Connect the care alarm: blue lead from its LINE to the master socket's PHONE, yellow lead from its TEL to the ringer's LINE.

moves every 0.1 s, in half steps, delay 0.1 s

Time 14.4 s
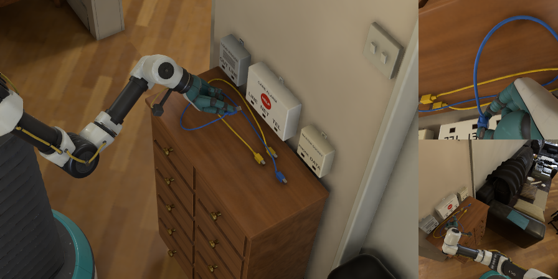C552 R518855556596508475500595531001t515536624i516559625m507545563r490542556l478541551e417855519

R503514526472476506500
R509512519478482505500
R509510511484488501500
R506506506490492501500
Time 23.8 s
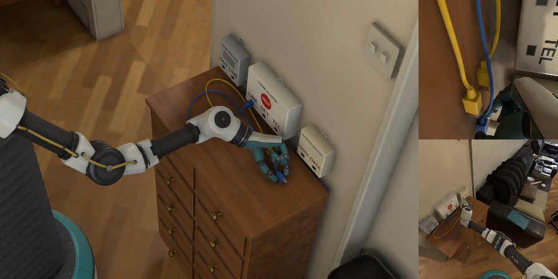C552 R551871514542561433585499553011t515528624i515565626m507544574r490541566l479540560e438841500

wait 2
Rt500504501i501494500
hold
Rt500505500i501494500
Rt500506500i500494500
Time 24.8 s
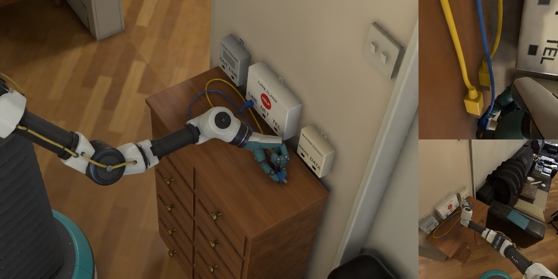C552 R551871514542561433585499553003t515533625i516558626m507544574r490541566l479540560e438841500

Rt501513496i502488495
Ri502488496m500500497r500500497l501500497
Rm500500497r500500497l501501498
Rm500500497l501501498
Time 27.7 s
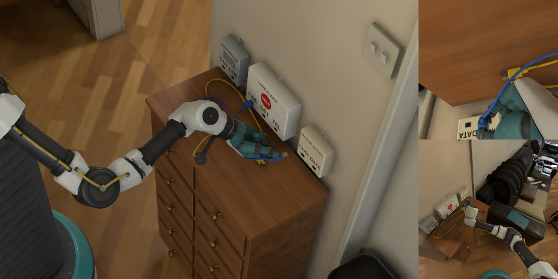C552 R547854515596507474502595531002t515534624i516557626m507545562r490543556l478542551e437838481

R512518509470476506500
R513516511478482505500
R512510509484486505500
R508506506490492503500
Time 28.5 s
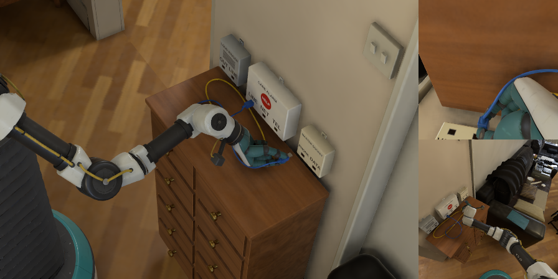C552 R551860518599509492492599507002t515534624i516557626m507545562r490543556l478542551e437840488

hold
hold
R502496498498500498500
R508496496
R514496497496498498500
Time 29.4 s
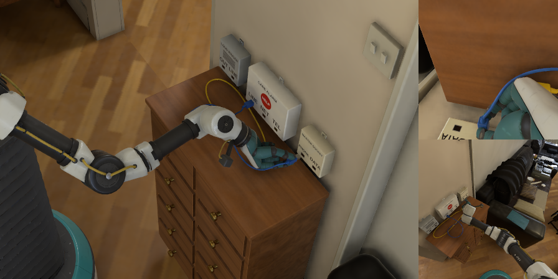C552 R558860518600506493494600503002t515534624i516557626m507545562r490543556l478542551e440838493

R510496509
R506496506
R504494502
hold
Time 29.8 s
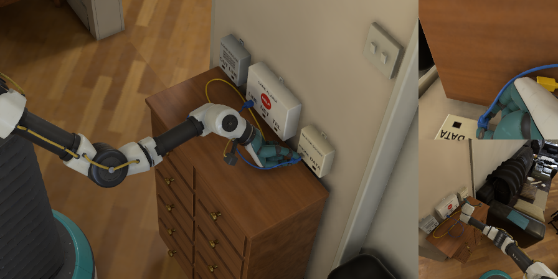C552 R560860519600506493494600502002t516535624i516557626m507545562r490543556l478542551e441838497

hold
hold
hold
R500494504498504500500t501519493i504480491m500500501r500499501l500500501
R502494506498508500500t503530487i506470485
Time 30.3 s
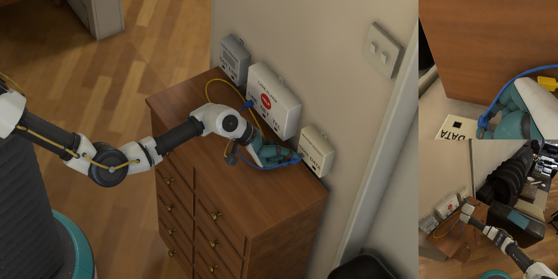C552 R560860519600506492494600502001t516535624i516557626m507545562r490543556l478542551e441838498

R506494508t503532485i504467482
R508494508
R512494509i505468482r500501499l501500499
R513494511500500500500
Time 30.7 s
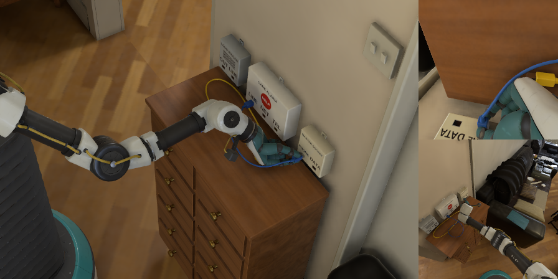C552 R561860520599507489493600501000t516536624i517557625m507545563r490542557l478542552e442837502

R515492513
R517492513
R513492511
R510492509
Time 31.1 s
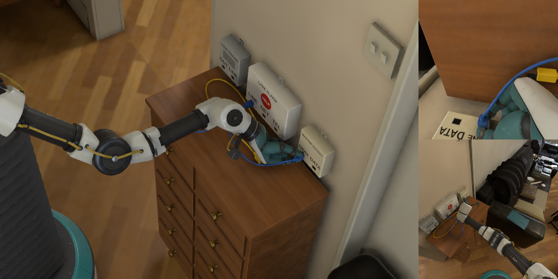C552 R562860520599507488493600501000t516536624i517557625m507545563r490543556l478542551e443835505

R504494504
R496496500
R492496498
R490496497
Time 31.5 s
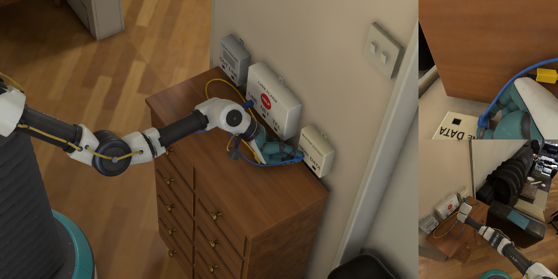C552 R562860520599507489493600501000t516536624i516557625m507545563r490543556l478542551e442836503

R490496499
hold
hold
Rt504529487i506470485r500500501l500500501
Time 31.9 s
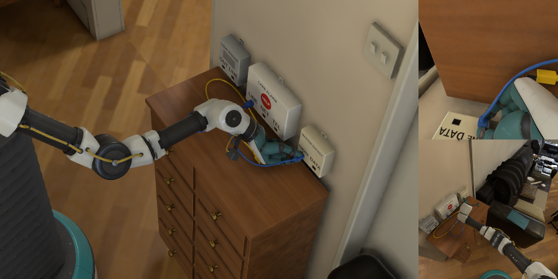C552 R561860520599507489494600501000t515536624i516557625m507545563r490543556l478542551e442837502

R494496500t502516494i503485493m500498503r500499502l500500503
Rt500499500i500502499m499499508r500498505l501498506
R496496500t500493501i499508500m499499509r500498508l501498507
Rt500492501i498508500r500498507
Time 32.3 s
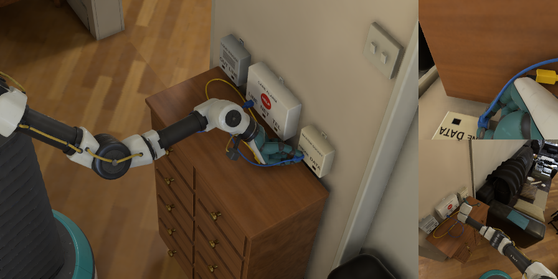C552 R561860520599507489493600501004t515533624i516560625m506544570r490541561l479540556e442837502

R494496500t500493500i498507500m500499503r500499505l500499503
R490496499t500498500i499502500m500500502
R484494497
R476492499502502500500i500499500
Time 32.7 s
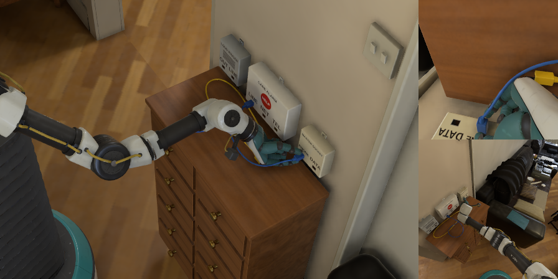C552 R560860520599507489493600501012t515528624i515566625m506543574r490540566l479539559e441838500

R470486498504502498500t500501500
R464474496508506498500
R460462496512512497500
R458454496520518495500
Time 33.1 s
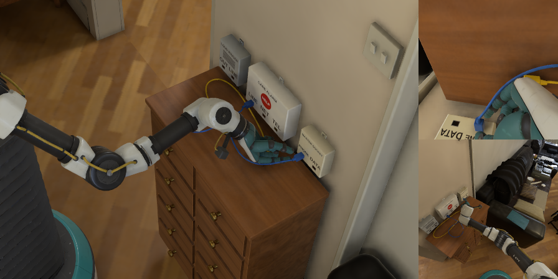C552 R553856519599506484495600508011t515528624i515566625m506543574r490540566l479539559e439839493

R460450496528522496500
R466452498536528494500
R472460504541534492500
R477476511544538493500
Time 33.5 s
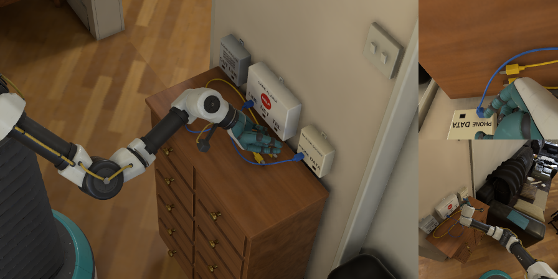C552 R546847519594508467503595532011t515528624i515566625m506543574r490540566l479539559e438838487

R479488519548540493500
R481498521548540493500
R483502523549540491500
R483504523549540491500
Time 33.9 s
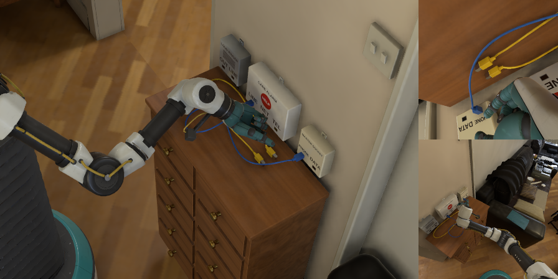C552 R542847522582519445522577559011t515528624i515566625m506543574r490540566l479539559e438840493

R483504521549540491500
R483502521549540491500
R483502519548540493500
R483506519548540493500
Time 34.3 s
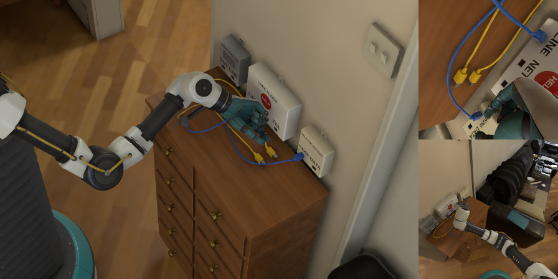C552 R538849526565536433546551573011t515528624i515566625m506543574r490540566l479539559e437842498

R485510517546540493500
R487516513545538491500
R489522509542534492500
R494526506536528494500
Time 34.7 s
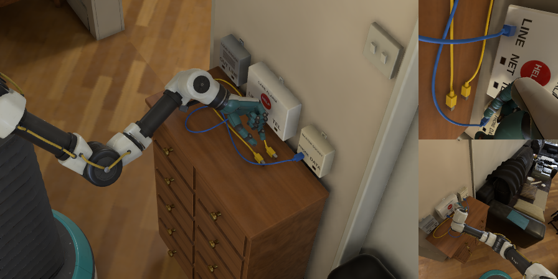C552 R535854529549556433568524569011t515528624i515566625m506543574r490540566l479539559e435843501

R496524502528524496500
R496520500518516495500
R496512500510510497500
R496504500506504498500
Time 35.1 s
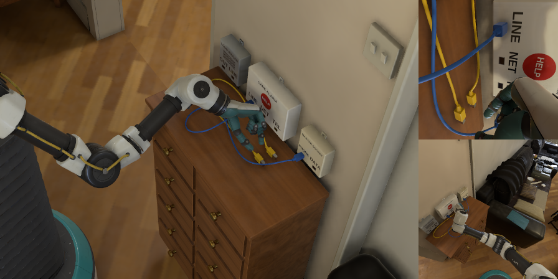C552 R535860529542564436577511562011t515528624i515566625m506543574r490540566l479539559e434845501

hold
R498496500500500500500
hold
hold
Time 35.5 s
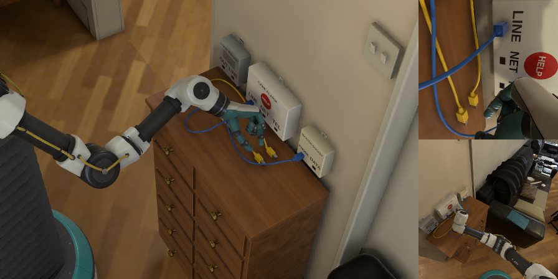C552 R535860530542565437578511562011t515528624i515566625m506543574r490540566l479539559e434845501

R498500502502502496500
R498506502507506490500
R498516504509510482500
R500522504511512477500
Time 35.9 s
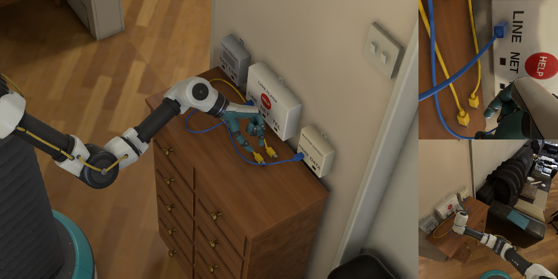C552 R535862530543565437581503559011t515528624i515566625m506543574r490540566l479539559e432846501

R502528500511512481500
R504526494507508486500
R505526490
R505524490
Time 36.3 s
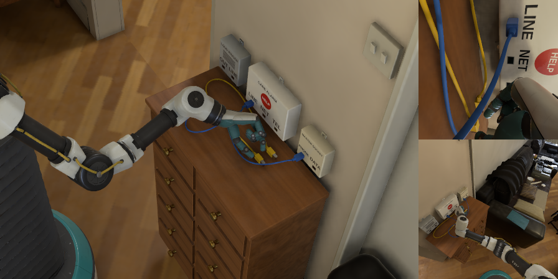C552 R536868529546563438584491554011t515528624i515566625m506543574r490540566l479539559e430849501

R505516490
R502508494
hold
R498498498
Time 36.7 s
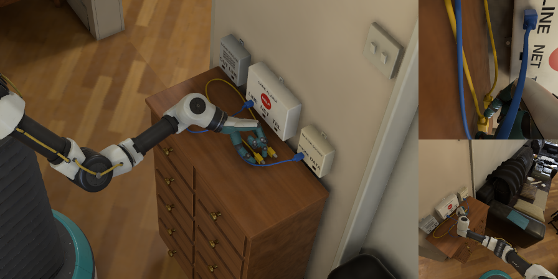C552 R537871528546563438584491554011t514529624i515566625m506543574r490540566l479539559e429849500

R498498498
hold
Rt501505500i500495500
hold
Rt501505500i500495500
Rt502505500i501495500
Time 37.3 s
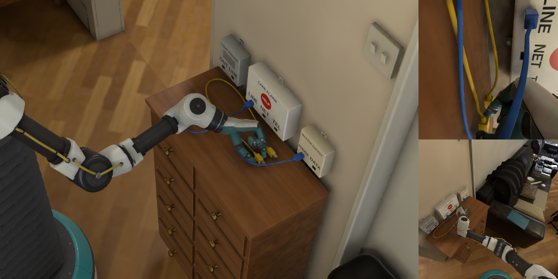C552 R537871528546563438584492554005t513532624i515561625m506543574r490540566l479539559e429849500

Rt502505500i501495500
Rt501505500i500498500
Rt502504498i501496498
Rt502508497i501491497m500500497r500500498l500500498
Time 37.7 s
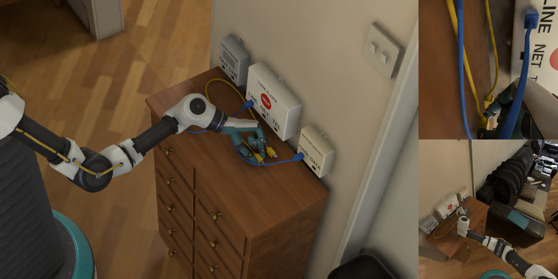C552 R537871528546563438584491554002t513534625i516559626m506543574r490540566l479539559e429849500

Rt502506498i501493498r500500497
Rt502505499i501495499m500500497l501500497
Rm500500497r500500497
Rm500500497r500500497l500501498
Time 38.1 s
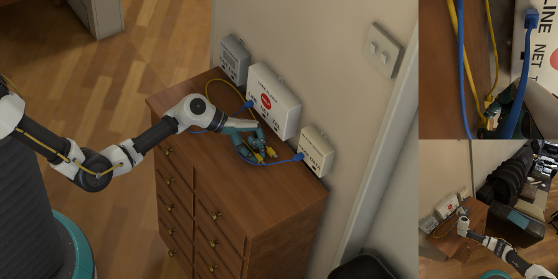C552 R537871528546563438584491554002t514534624i516558626m506544571r490540563l479539557e429849500

Ri500495498m500500497l500501498
hold
Rt502507498i501494498m500500498r500501499
R498490500t502509497i501492497m500500497r500501498l500501498
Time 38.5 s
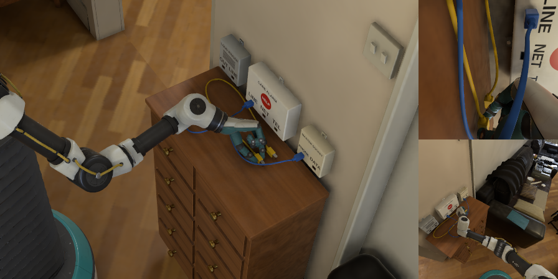C552 R537871528546563438584491554002t514534624i516558625m506544568r490540561l479540555e429849500

R496484502496496500500
R496472504492492502500i501491497m500500497r499501497l500501498
R492464508486490503500m500501498l500501498
R485456519478484505500m500501498
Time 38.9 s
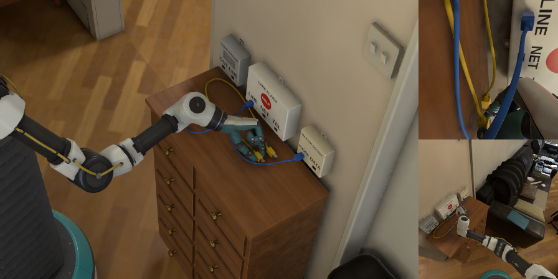C552 R537868528548561437582495557001t514535624i516558625m506544565r490541558l479541552e430848500

R474452533470478506500r500501499
R465452544463472508500
R459454556458468508500
R452454563453466509500
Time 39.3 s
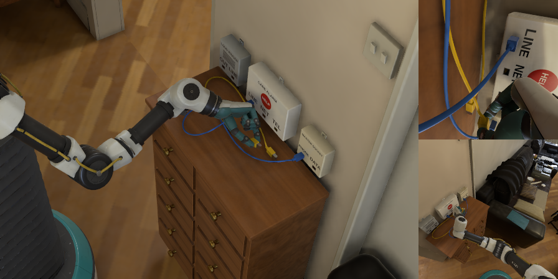C552 R532859536557548433570514570002t514535624i516558625m506545563r490542557l478542551e428850505

R448456569451464511500
R448462569449464511500
R450472567449462511500
R450482563451462511500
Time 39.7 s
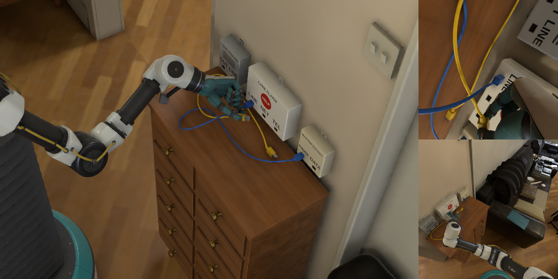C552 R522850551571530436548545575002t514535624i516558625m506545563r490542557l478542551e422852519

R452492561451464509500
R454504562449464509500
R454512562449462511500
R455516558451462511500
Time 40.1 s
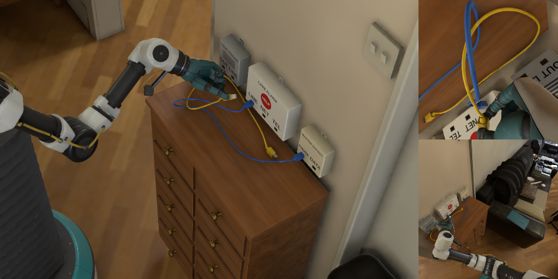C552 R514849565585515450524574563002t514535624i516558625m506545563r490542557l478542551e413853531

R457518556451464509500t501510497r500501499
R463518552453466509500t501509498
R471520548455466509500
R484520541459468510500t502511497i502490497
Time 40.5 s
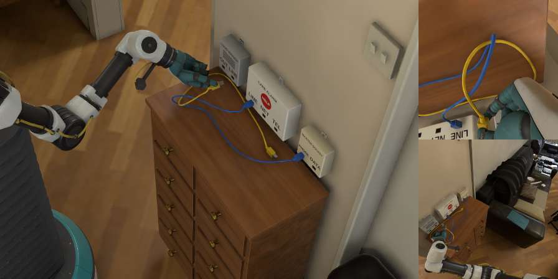C552 R505854579596508473502594534002t514535624i516558625m506545563r490543556l478542551e406853539

R494520534463474508500t502510497i502491497
R505518524472478506500t502512496i502489496
R509514517480484505500t502514495i502487495
R510508509486490503500t502516495i502485495
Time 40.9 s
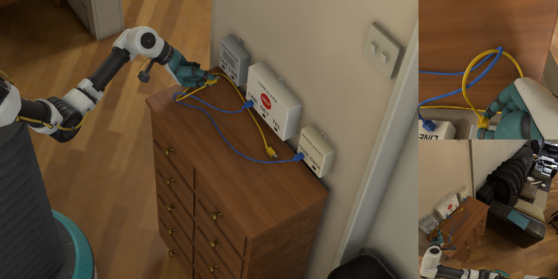C552 R506859585599508486494599513001t514535624i517558625m506545563r490543556l478542551e406851542

R506504504492494502500t502510497i501491497m500500499
Rt502508498i501492498
hold
hold
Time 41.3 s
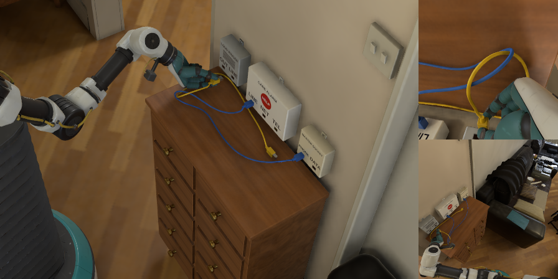C552 R507860586599509490492599508002t514535624i517558626m506545562r490543556l478542551e407851542

hold
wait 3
R502496498500500498500
R508496498502500498500
R516496497504502498500
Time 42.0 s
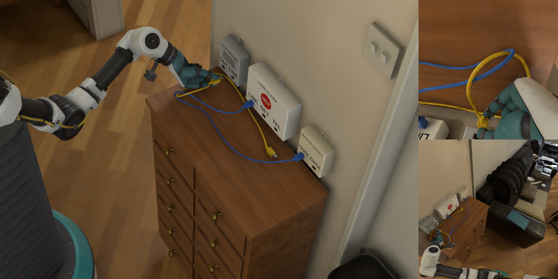C552 R508860586599508490493599508002t514535624i517558626m506545562r490543556l478542551e408851542

R520496495504504496500
R522498497504504496500
R520496503
R516496505
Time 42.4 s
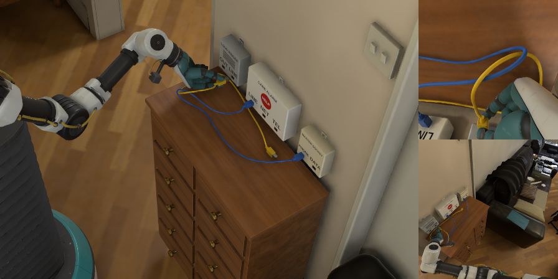C552 R513860585599507488495599511002t514535624i517558626m506545562r490543556l478542551e411849542

R510496507
R506496506
R504496504
R502496502t502510497i501491497
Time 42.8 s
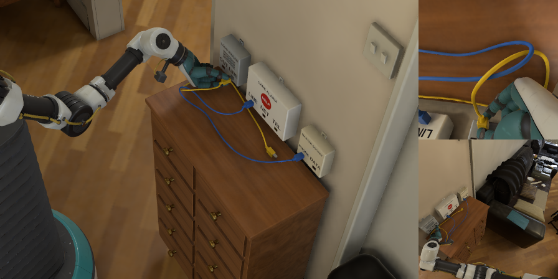C552 R515860586599507488495599511002t514535624i517558626m506545562r490543556l478542551e413847543

Rt502512496i501489496
Rt502514495i501487495
Rt502516495i502485494
R500494502t502521492i503480491m500500501
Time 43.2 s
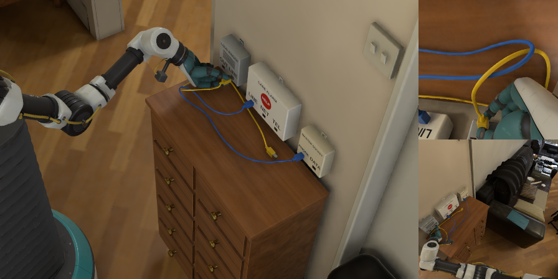C552 R515860586599507488495599511001t515535624i516558625m506545562r490543556l478542551e413847543

R502494502500500502500t504531486i506471485
R502492502498500504500t504532485i506470484
R506492504t504533485i506470484
R510492507
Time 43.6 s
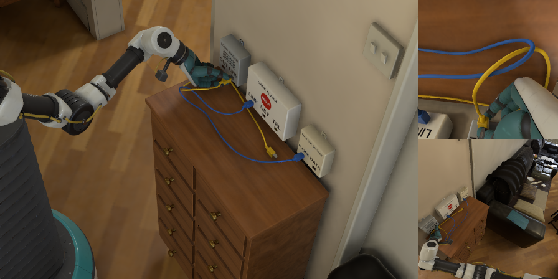C552 R516860587599508487493599510000t515536624i516557625m506545563r490543556l478542551e414846544

R514494509
R514492509
R518492509
R519492511
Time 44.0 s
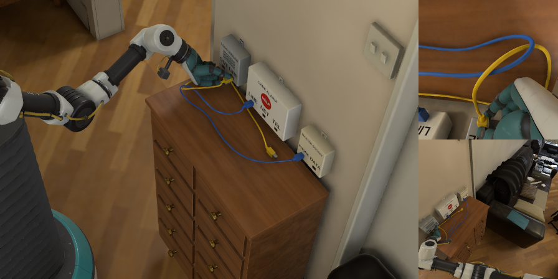C552 R517860587599509487492599510000t515536624i517557625m506545563r490543556l478542551e415844546

R518492509
R512492507
R506494502
R498496498
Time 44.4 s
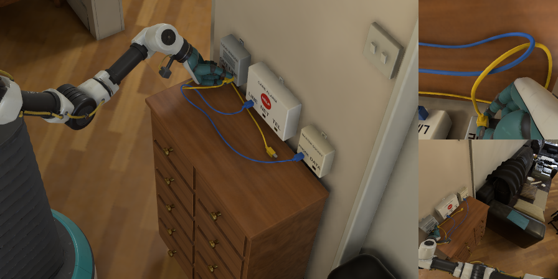C552 R518860588599509487493599510000t516536624i517558625m506545563r490543556l478542551e416844546

R492496496
R490496495
Rt505529486i505472485m500500499
Rt504522491i503479491l500500499
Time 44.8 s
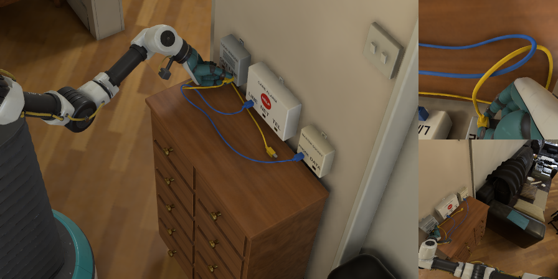C552 R517860588599508488493599510000t514536624i516557625m506545563r490543556l478542551e415846545

hold
Rt505525489i502476488
Rt504528487i497473486
Rt505531485i499470484l500500501
